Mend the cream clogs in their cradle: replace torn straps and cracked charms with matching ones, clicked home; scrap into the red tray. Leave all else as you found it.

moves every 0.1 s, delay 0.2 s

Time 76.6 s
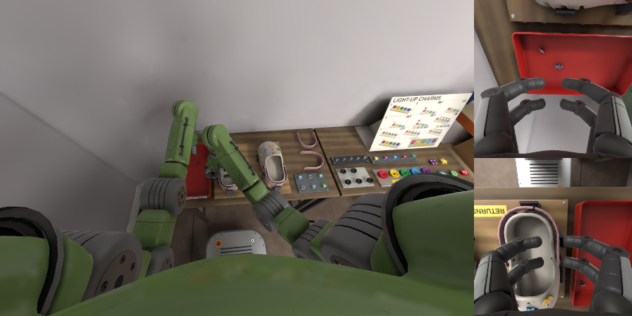C560 R478670326500599486400499490029t518477631i518523630m482523630r482477630e525625276 L441662358486599499508500400022t519519631i518481630m482481631r482519631e449603281 E495560

R501507499i500496500
R501503499t500503500i500496500m500495500r500505500
Rt500502500i500496500m500495500r500505500
Rt500502500i500496500m500496500r500505500
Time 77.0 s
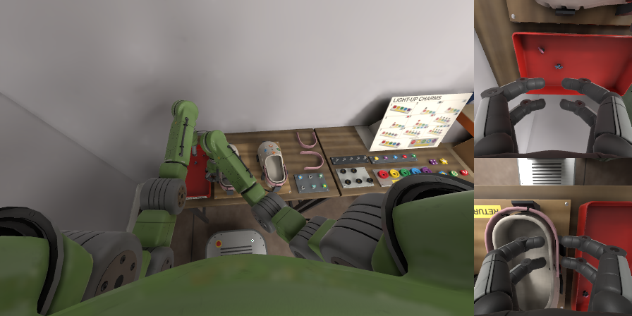C560 R477676325501599486401500489021t518482631i518519630m482519630r482482630e525628275 L441662358486599499508500400022t519519631i518481630m482481631r482519631e449603281 E495560

Rt500503500i500496501m500496501r500505500
Rt500503500i500496501m500496501r500505500
Rt500499500i500495500m500501500r500505500
Rt500502498i500495498m500496498r500504498
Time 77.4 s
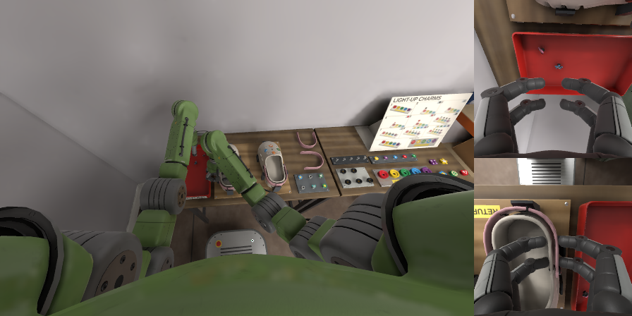C560 R477676325501599486401500489015t518484631i518515631m482515631r482487631e525628275 L441662358486599499508500400022t519519631i518481630m482481631r482519631e449603281 E495560

Rt500509494i500486491m500485491r500514491
Rt500515490i500478484m500477484r500522483
Rt500516489i500476482m500475482r500525481
Rt500515490i500477483m500476483r500524482
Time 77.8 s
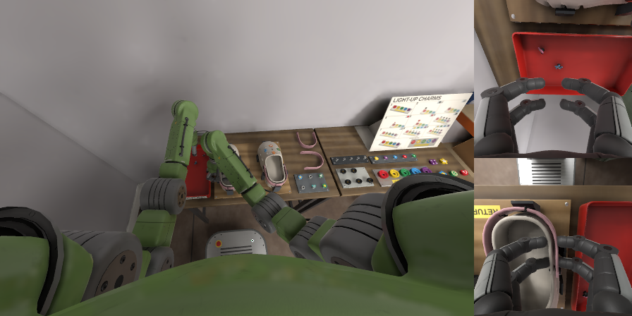C560 R477676325501599486401500489010t518486629i518512630m482513629r482489630e525628275 L441662358486599499508500400022t519519631i518481630m482481631r482519631e449603281 E495560

Ri500477484m500477484
R501499499t501514491
hold
Rt501511493i500482488m500481488r500519487 Lt500499500m500501500r500499500
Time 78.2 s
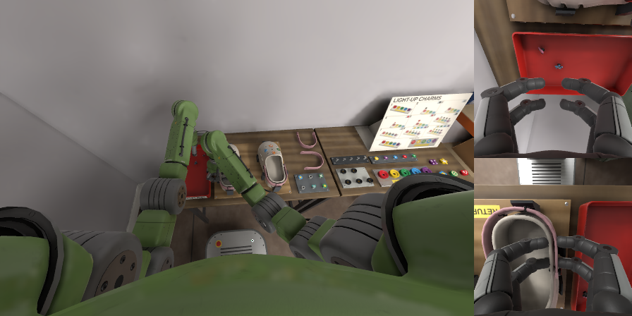C560 R477676325501599486401500489009t517487629i518512629m482513629r482489630e525628275 L441662358486599499508500400022t519519631i518481630m482481631r482519631e449603281 E495560

Rt500504498i500493497m500493497r500507497 L503500496500500498500t500497499i500504499m500504498r500496498
Rt499500499i500500501m500500501r500500501 L506500493500500496500t500499500i500501500m500501500r500499500
Rt499499499i500501500m500501500r500499500 L510501488500499494500
Rt499498500i500502500m500502500r500498500 L513502485500499491500
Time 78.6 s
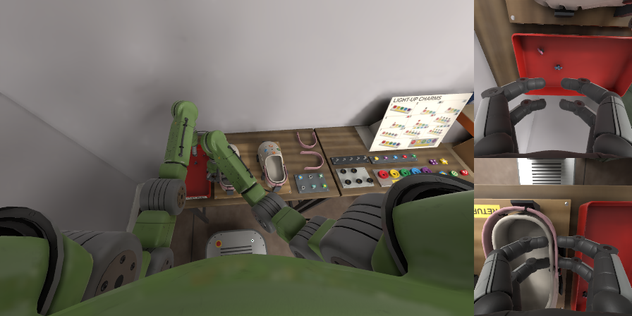C560 R477676325501599486401500489010t518486630i518513630m482513630r482489630e525628275 L442663356488599499508500400018t519517630i518483630m482483630r482517630e448603280 E495560

R500498499t500497499i500502499m500502499r500498499 L515503483500499490500
R500494499t500494501i500506500m500506500r500493500 L515502483500499489500
R501486499t501492501i500509500m500509500r500490500 L516503482499499489500
R505480499t501495501m500507501 L516503482499500489500e498506487
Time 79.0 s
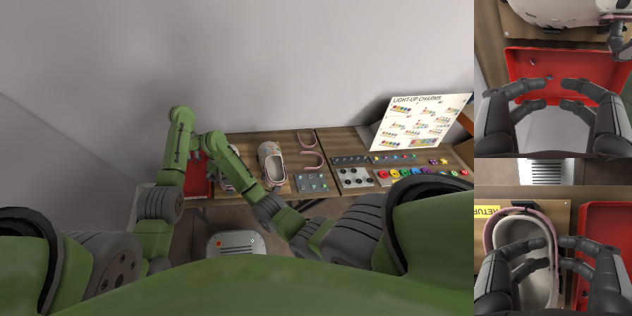C560 R477675325501599486401500489015t517484629i518515630m482515630r482486630e525628275 L448664351500600499509499400019t519518631i518482630m482483631r482517631e448604275 E495560

R518480501i500504500r500495500e501493501 L515503482499500490500e498510487
R532485503 L515503483500499489500
R543494504 L515504483499499489500
R546500503 L516503483499499490500e499509487
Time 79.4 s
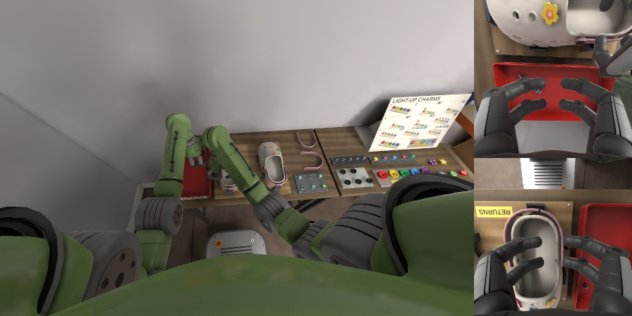C560 R484668326501599487401500489029t518477630i518523630m482522630r482477630e528626274 L455666343517598498510497401019t519518631i518482630m482483631r482518631e447608267 E495560

R536509502 L516503482499499490500e499510486
R522516502 L515504483499499490500
R509518501 L515508486499500491500
R502515500t500503500i500498500m500497500r500503500 L514512490500500493500
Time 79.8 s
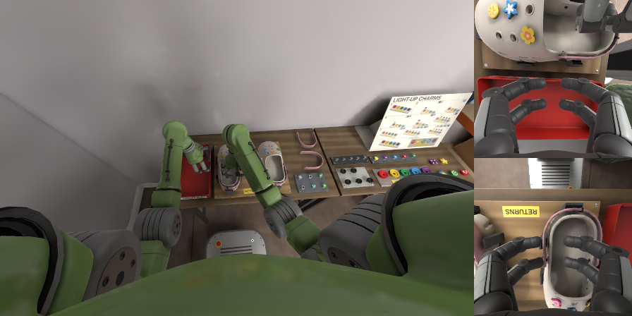C560 R498669327500599486401499489029t518478630i518523630m482523630r482477630e533625271 L461666337530596498511494401019t519518631i518482630m482482631r482518631e446609262 E495560

R500511499t500505500i500495500m500495500r500505500 L512513493500500496500
R500505499t500505500 L509511496500500498500
Ri500495500m500495500r500505500 L505507498
R501500499t500502500i500495500m500495500r500505500 L502502499
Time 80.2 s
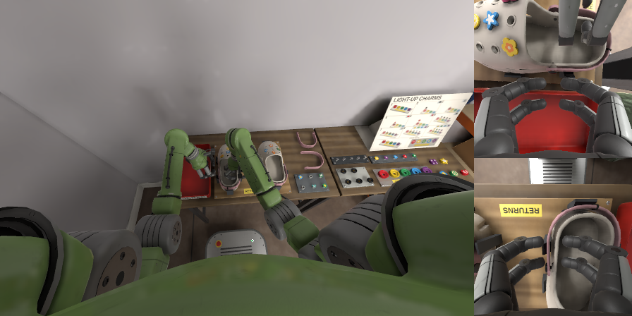C560 R499675328501599486401500489021t518482630i518519630m482519630r482481630e535630270 L467671333538593497510493401019t519518631i518482630m482482631r482518631e447612258 E495560

Rt500502500i500495500m500495500r500505500
Rt500503500i500501500m500495500r500505500
R500500499t500503500i500501500m500495500r500500499
Rt500504500m500495500r500499500
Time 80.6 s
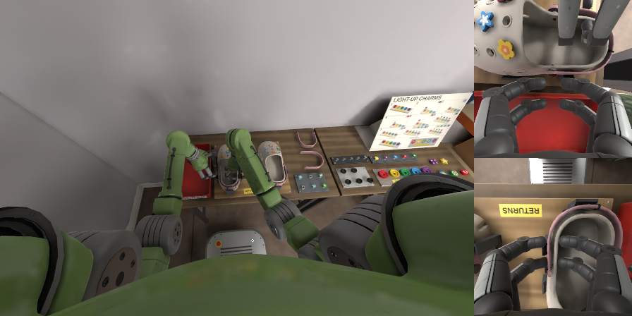C560 R499675328501599486401500489016t518484630i518516631m482514631r482485631e535630270 L468672333538592497510493401019t519518631i518482630m482482631r482518631e447612258 E495560

Rt500504500m500501500
Rt500504497i500490495m500491495r500511495
Rt500510493i500481489m500481487r500520488
Rt500514488i500474482m500474480r500526481
